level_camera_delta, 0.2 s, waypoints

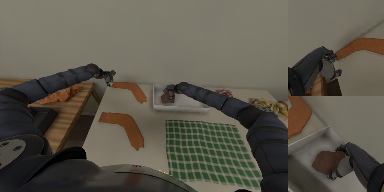R 202 616 491, 0 100 0, -17 0 99, 84, tips 15 -3 125, 21 96 126, 4 96 125, -13 96 122, -28 96 106. L -257 519 530, 0 100 0, -5 0 -100, 35, tips 15 -22 125, 21 -72 125, 4 -72 125, -13 -73 122, -27 -75 109. Base. Head 12 52. Camera 1471, 0 79 62, 100 0 0

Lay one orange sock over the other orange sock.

R499476500500500500499t500500500i500500500m500500500r500500500l500500500 L500500500500500500501t500500500i500500500m500500500r500500500l500500500 B500500500 E499500
